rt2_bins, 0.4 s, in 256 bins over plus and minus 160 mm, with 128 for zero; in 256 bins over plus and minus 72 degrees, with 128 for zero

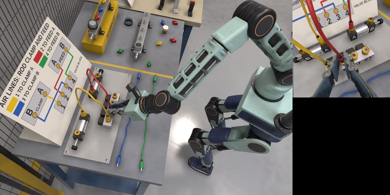R 548 462 87, 70 13 -70, 17 -99 -2, 15. Camera 276 804 936, 19 -47 -86, -85 -52 10

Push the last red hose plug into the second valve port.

0 128 128 128 128 128 128 205
